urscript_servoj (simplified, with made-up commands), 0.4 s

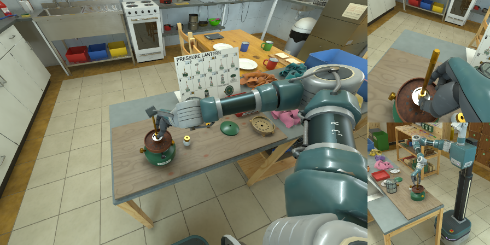R joints 96 54 -111 125 -138 50 -75, 510 -59 168, 4 42 -91, 100 -8 1, 17, tips 15 24 124, 15 69 126, 7 43 74, -10 40 66, -22 39 59. Torso joints 710. Base. Head -20 48. Camera 128 -30 629, 63 -23 -74, -34 -94 0
servoj([1.6840, 0.9349, -1.9446, 2.1752, -2.4086, 0.8675, -1.3120])
rq_move(211)
set_thumb([0.015, 0.024, 0.124])
set_index([0.015, 0.069, 0.126])
set_middle([0.007, 0.043, 0.074])
set_ring([-0.010, 0.040, 0.066])
set_little([-0.022, 0.039, 0.059])
set_torso([0.710])
set_base([0.000, 0.000, 0.0000])
set_head([-0.3475, 0.8361])

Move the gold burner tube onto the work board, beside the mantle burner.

servoj([1.6293, 0.9118, -1.9416, 2.1599, -2.4774, 0.8704, -1.2661])
rq_move(244)
set_thumb([0.015, 0.033, 0.125])
set_index([0.016, 0.059, 0.126])
set_middle([0.007, 0.043, 0.073])
set_little([-0.021, 0.039, 0.059])
set_base([0.000, 0.000, -0.0001])
